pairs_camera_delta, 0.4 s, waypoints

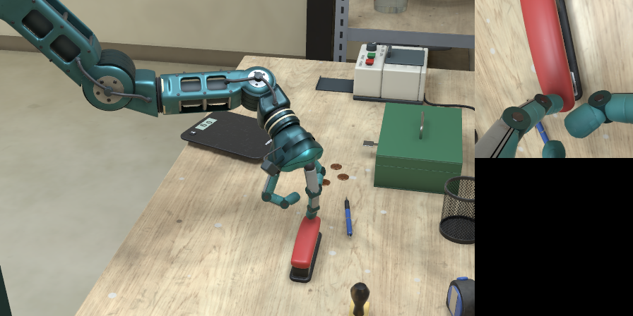R 132 96 1330, 28 93 25, -46 -10 88, 11, tips 0 2 153, 17 10 112, -17 10 112. Camera 809, -3 -87 -49

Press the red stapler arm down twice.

position x=-1 y=-11 z=-10 rotation rx=+0.4 ry=-0.2 rz=+0.5 grip=-1 thumb thumb_x=+0 thumb_y=-2 thumb_z=+1 index index_x=+0 index_y=+0 index_z=+1 middle middle_x=+0 middle_y=+0 middle_z=+1
